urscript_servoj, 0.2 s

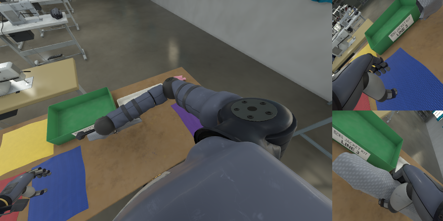R joints 63 15 -92 99 26 -90 99, 505 6 118, 0 0 -100, 98 -21 0, 19, tips 14 17 124, 21 53 126, 4 47 125, -12 51 120, -28 58 109. L joints 21 80 -52 111 52 -28 24, 458 360 111, 5 -2 -100, -94 34 -5, 50, tips 15 -15 124, 21 -79 126, 4 -79 126, -13 -80 121, -28 -82 110. Torso joints 799. Base. Head -40 56. Camera 105 -45 698, 43 -36 -83, -64 -77 0
servoj([1.0947, 0.2673, -1.6132, 1.7235, 0.4525, -1.5755, 1.7300]) # right
rq_move(206) # right
set_thumb([0.014, 0.017, 0.124]) # right
set_index([0.021, 0.053, 0.126]) # right
set_middle([0.004, 0.047, 0.125]) # right
set_ring([-0.012, 0.051, 0.120]) # right
set_little([-0.028, 0.058, 0.109]) # right
servoj([0.3689, 1.3891, -0.9055, 1.9390, 0.9013, -0.4867, 0.4215]) # left
rq_move(123) # left
set_thumb([0.015, -0.015, 0.124]) # left
set_index([0.021, -0.079, 0.126]) # left
set_middle([0.004, -0.079, 0.126]) # left
set_ring([-0.013, -0.080, 0.121]) # left
set_little([-0.028, -0.082, 0.110]) # left
set_torso([0.799])
set_base([0.000, 0.000, 0.0000])
set_head([-0.6950, 0.9761])

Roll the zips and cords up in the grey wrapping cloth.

servoj([1.0951, 0.2672, -1.6142, 1.7247, 0.4496, -1.5765, 1.7310]) # right
rq_move(244) # right
set_thumb([0.017, 0.044, 0.119]) # right
set_index([0.020, 0.040, 0.122]) # right
set_middle([0.005, 0.041, 0.122]) # right
set_little([-0.028, 0.057, 0.109]) # right
servoj([0.3839, 1.3762, -0.9204, 1.9148, 0.9595, -0.4556, 0.3371]) # left
set_thumb([0.015, -0.014, 0.124]) # left
set_little([-0.028, -0.081, 0.110]) # left
